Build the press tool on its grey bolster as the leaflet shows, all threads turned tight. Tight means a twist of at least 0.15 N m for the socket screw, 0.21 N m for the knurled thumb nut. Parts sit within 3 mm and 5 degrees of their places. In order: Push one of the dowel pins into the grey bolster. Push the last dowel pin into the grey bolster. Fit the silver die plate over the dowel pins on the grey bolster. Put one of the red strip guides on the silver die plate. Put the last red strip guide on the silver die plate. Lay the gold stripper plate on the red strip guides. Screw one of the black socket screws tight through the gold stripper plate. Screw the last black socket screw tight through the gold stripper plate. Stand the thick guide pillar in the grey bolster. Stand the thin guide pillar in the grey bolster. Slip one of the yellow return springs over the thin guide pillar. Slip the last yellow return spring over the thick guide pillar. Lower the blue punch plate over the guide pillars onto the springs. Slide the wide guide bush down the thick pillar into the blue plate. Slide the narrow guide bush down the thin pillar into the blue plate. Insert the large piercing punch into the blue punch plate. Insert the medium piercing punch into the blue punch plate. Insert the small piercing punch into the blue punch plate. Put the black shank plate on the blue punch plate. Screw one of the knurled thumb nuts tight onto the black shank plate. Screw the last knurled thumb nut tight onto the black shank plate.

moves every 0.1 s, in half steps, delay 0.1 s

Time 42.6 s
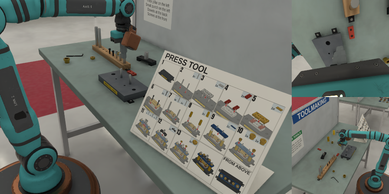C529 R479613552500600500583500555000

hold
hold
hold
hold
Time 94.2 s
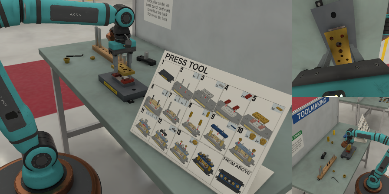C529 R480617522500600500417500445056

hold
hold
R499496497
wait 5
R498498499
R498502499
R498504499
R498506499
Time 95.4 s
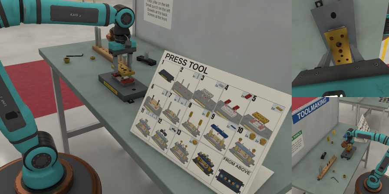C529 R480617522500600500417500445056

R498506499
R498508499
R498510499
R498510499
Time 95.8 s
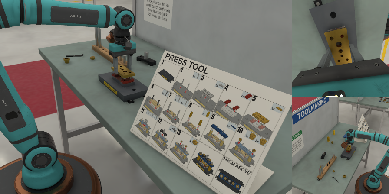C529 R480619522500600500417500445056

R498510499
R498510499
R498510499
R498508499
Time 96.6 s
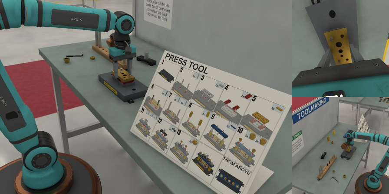C529 R480623522500600500417500445056

hold
R499502497500500500512
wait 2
R498498499
hold
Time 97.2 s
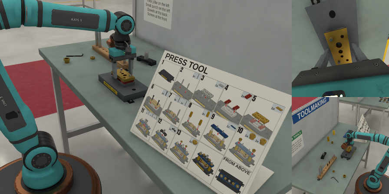C529 R480624522500600500417500445068

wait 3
R498488499
R498478499
R500466500
R498458503
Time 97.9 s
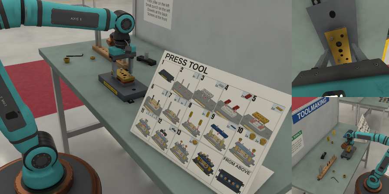C529 R480622522500600500417500445068

R494456520
R488458540
R481464572
R475472599500500500461
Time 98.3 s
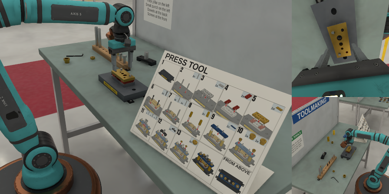C529 R479615526500600500417500445068

R468480628
R462486648
R459492663
R457494669
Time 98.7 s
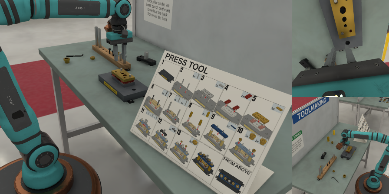C529 R475612546500600499417500445029

R456500670
R456502670
R456504670
R457508669
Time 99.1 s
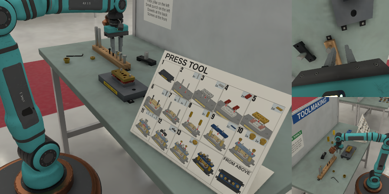C529 R468612573500600499417500445029

R459514658
R463518641
R471524613
R478532584
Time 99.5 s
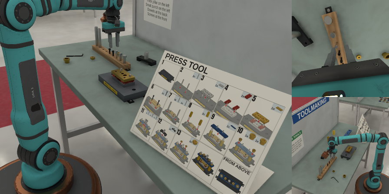C529 R462615597500600499417500445029

R484538552
R491542528
R496540509502500501500
R499536502
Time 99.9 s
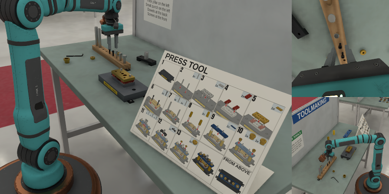C529 R460621606500600499417500445029

hold
R500510500
hold
hold
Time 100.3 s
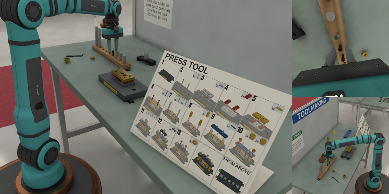C529 R460625607500600500417500445029

hold
hold
R499498497500500500471
hold
hold
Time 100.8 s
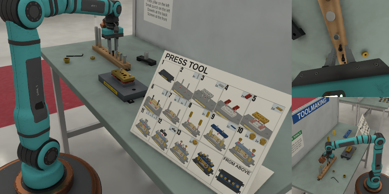C529 R460625607500600500417500445016

hold
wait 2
R498478499
R498458499
R499432497
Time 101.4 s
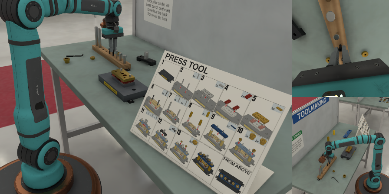C529 R460624607500600500417500445012

R500416493
R503408481
R508408462
R516420432
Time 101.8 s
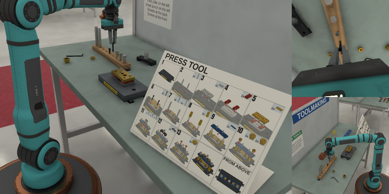C529 R460611605500600500417500445012

R523436403
R530454371
R534468350
R537482338
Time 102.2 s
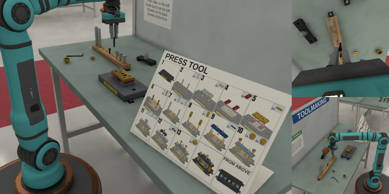C529 R464601590500600500417500445012

R539490332
R541498328
R539502327
R539506327
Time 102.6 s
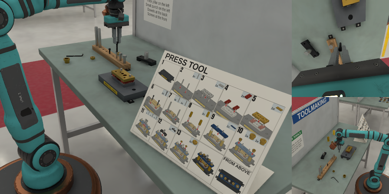C529 R470600563499600501417500445012

R539510327
R539512327
R538514332
R537516345
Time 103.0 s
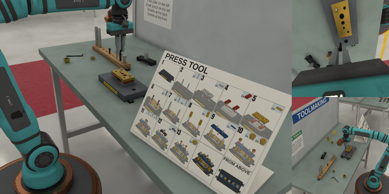C529 R477602536499600501417500445012

R531518365
R524518394
R517520423
R510520452
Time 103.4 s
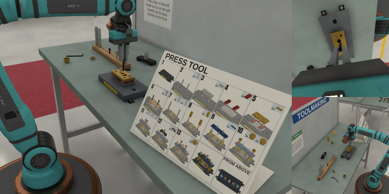C529 R482604516500600501417500445012

R505520474
R500514488
hold
hold
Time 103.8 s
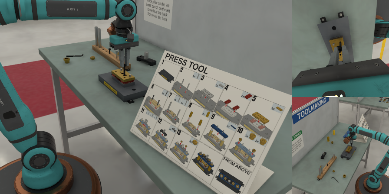C529 R483608511500600500417500445012

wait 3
R500500500
R500502500
R500506500
R498510499
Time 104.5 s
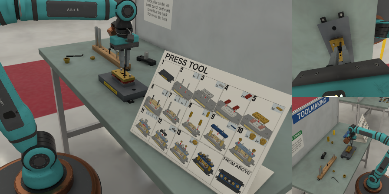C529 R483608512500600500417500445012

R498512499
R498512499
R498510499
R498510499
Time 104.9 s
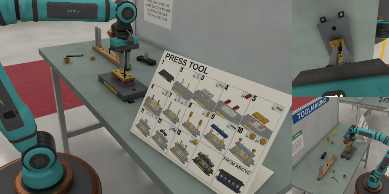C529 R483610512500600500417500445012

R498510499
R498510499
R498510499
R498510499
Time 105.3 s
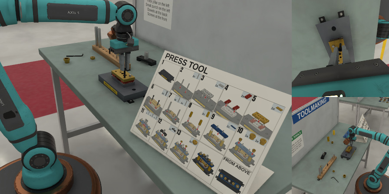C529 R483612512500600500417500445012

R498512499
R499514497
R499514497
R498514499
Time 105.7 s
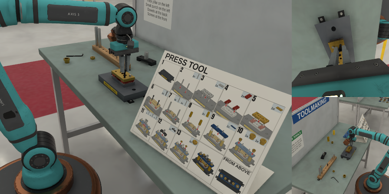C529 R483614512500600500417500445012

R498512499
R498510499
R498510499
R498510499
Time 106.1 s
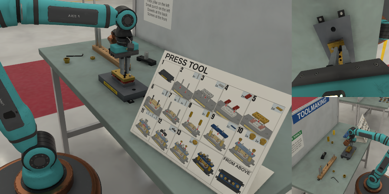C529 R483617512500600500417500445012

R498510499
R498512499
R498512499
R498510499
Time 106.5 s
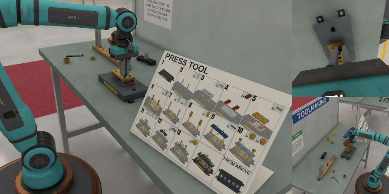C529 R483619512500600500417500445012

hold
hold
R499502497500546500500
R499500497500590500500
R499498497500628500500
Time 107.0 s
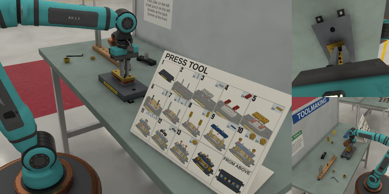C529 R483619512500600500414500449012

R499498497500642500500
R498498498500648498500
R500498498500648498500
R500498498500648498500
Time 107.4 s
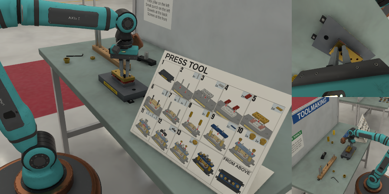C529 R483619512499600500402499519012

R499498498500648500500
R499498498499648498500
R499498499499648499500
R499498497498648499500
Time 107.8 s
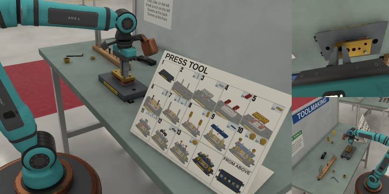C529 R483619512500600501448499585012

R499498497498648499500
R500498498498646500500
R500498498498646500500
R499498498498648501500
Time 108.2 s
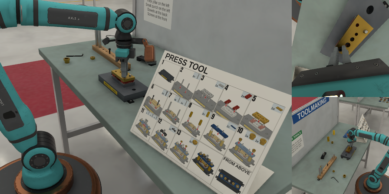C529 R483619512500600500526500596012

R499498498498648501500
R499500498500648500500
R500500497500648500500
R499500497500648500500
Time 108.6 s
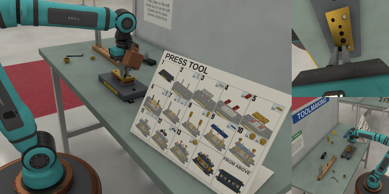C529 R483619512500600500588500547012

R499500498500648500500
R500500498500648500500
R500500498500648500500
R499500498500644500500
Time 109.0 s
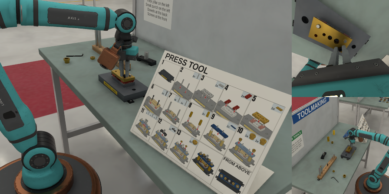C529 R483619512501600500594499467012

R499500498500608500500
R499498499500564500500
hold
hold
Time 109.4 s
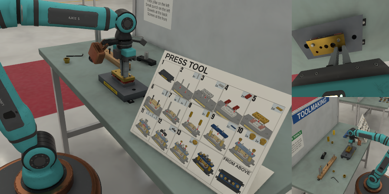C529 R483619512500600499555499417012

hold
hold
R499498497500498500510
R499498497500492500508
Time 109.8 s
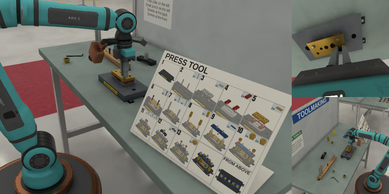C529 R483619512500600499552499415012

R499496497500454500500
R498494499500412500500
R498494499500378500500
R499494499500362500500
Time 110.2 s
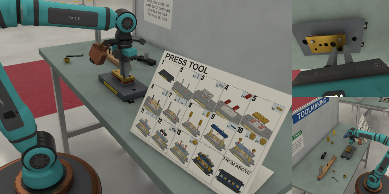C529 R483619511500600500574500433020

R499496498500358500500
R499498498500356500500
R498498499500356500500
R498498500500354500500
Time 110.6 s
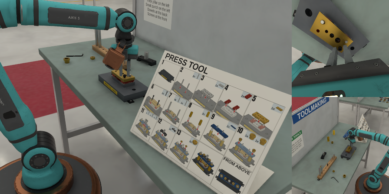C529 R483619511500600500600500505020

R498498500500354500500
R498498499500356500500
R498498499501356498500
R499498499501356499500
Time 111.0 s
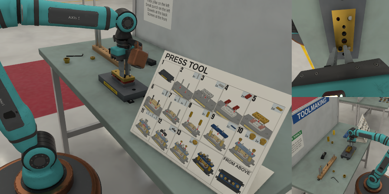C529 R483619512500600500566501575020

R499498498502356499500
R499498498500356500500
R498498498500354500500
R498498498500354500500
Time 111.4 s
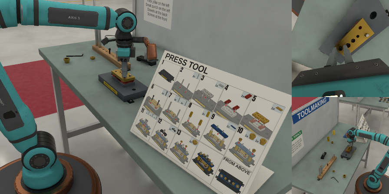C529 R483619512500600500492500600020

R498498498502354500500
R499498497502356501500
R498498499502356501500
R499498499501356499500
